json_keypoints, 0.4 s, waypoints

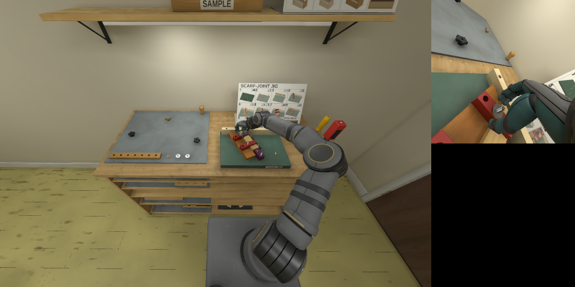R 622 12 947, 2 1 -100, 87 50 2, 38, tips 12 14 104, 21 64 105, 5 65 106. Base. Head 0 49. Camera 18 158 1545, 66 0 -75, 0 -100 0
{"arm": {"points": [619.7, 11.3, 1067.2, 596.9, -2.4, 946.6, 647.1, 26.4, 947.7], "thumb": [12.4, 14.2, 104.4], "index": [20.6, 64.3, 105.3], "middle": [5.0, 65.1, 105.7]}, "base": [0.0, 0.0, 0.000], "head": [0.000, 0.849]}

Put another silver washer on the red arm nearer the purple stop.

{"arm": {"points": [614.7, 26.3, 1087.2, 591.7, 12.5, 966.6, 642.3, 41.5, 967.7], "thumb": [12.5, 14.2, 104.4], "index": [20.5, 64.4, 105.3], "middle": [4.9, 65.2, 105.6]}}
